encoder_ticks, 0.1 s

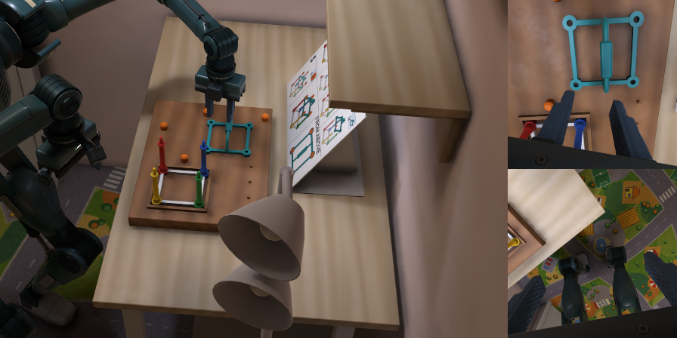R joints 113 25 -90 98 -68 97 -105, 412 -60 316, 0 0 -100, 0 -100 0, 110. L joints 104 69 -109 96 94 -83 124, 454 405 152, 0 0 -100, 99 15 0, 40. Torso joints 334. Base. Camera 1065 -677 1262, -29 63 -72, 88 47 5
3334,2332,1026,3168,1277,3146,851,110,3229,2839,808,3135,3117,1099,3457,40,334,0,0,2048

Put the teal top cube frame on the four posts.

3334,2332,1026,3168,1277,3146,851,110,3201,2846,803,3090,3111,1126,3507,40,334,0,0,2048
